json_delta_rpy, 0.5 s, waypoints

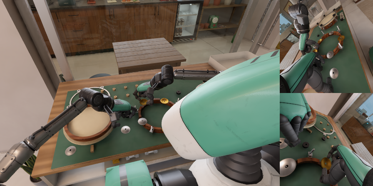R 593 62 42, -1 0 -100, 74 68 -1, 22, tips 17 21 107, 17 71 108, 6 45 63, -11 43 57, -22 41 51. L 474 177 60, -1 0 -100, -47 88 0, 32, tips 16 -15 108, 16 -79 108, 6 -43 74, -10 -40 66, -21 -40 59. Base. Camera 53 202 569, 75 -17 -64, -23 -97 -1

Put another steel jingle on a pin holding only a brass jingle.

{"right": {"position": {"x": 0.0, "y": -1.5, "z": -15.6}, "rotation": {"roll": 1.3, "pitch": 2.4, "yaw": 0.0}, "grip": 0.07, "thumb": {"thumb_x": 0.2, "thumb_y": 8.1, "thumb_z": -2.3}, "index": {"index_x": 1.1, "index_y": -7.4, "index_z": -2.5}, "middle": {"middle_x": 0.0, "middle_y": 0.1, "middle_z": 0.0}, "ring": {"ring_x": -0.2, "ring_y": 0.2, "ring_z": -0.1}, "little": {"little_x": 0.5, "little_y": 0.0, "little_z": 0.6}}, "left": {"position": {"x": -2.6, "y": 0.3, "z": -38.2}, "thumb": {"thumb_x": 0.1, "thumb_y": 0.4, "thumb_z": -0.3}, "index": {"index_x": 0.0, "index_y": -0.3, "index_z": 0.0}, "middle": {"middle_x": 0.0, "middle_y": -0.1, "middle_z": -0.2}, "ring": {"ring_x": 0.0, "ring_y": 0.1, "ring_z": 0.0}, "little": {"little_x": 0.3, "little_y": 0.0, "little_z": -0.3}}, "base": {"forward": 0.0, "left": 0.1, "turn_left": 0.0}}
